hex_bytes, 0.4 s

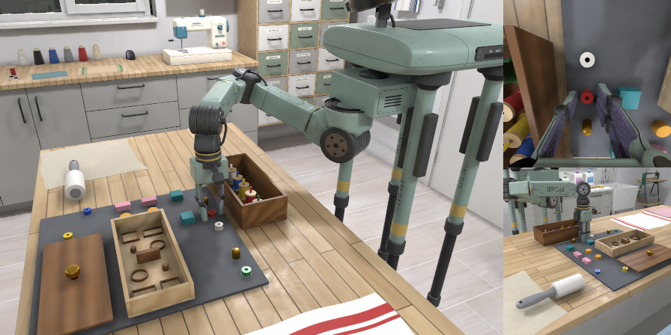R -105 556 862, 0 100 0, -92 0 -39, 33. Base. Camera 585, 0 45 89, 100 0 0

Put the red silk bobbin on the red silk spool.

8017FE813800800800E60800800800
